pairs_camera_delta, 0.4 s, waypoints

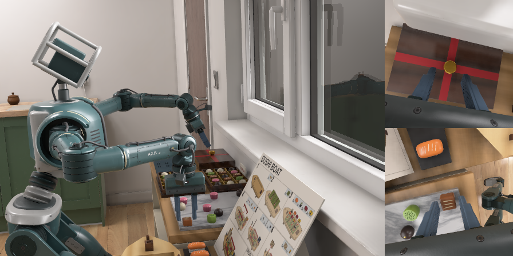R -17 253 1443, 5 98 17, -99 7 -12, 35. L 62 66 2180, 46 86 22, 14 17 -97, 46. Base. Camera 544, -5 -98 -18

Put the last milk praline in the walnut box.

R: position x=+0 y=+2 z=+0 rotation rx=+0.0 ry=+0.0 rz=-0.1 grip=-6 | L: position x=+0 y=+0 z=+0 rotation rx=-0.1 ry=-0.1 rz=+0.4 | base forward=+0 left=+0 turn_left=+0.0
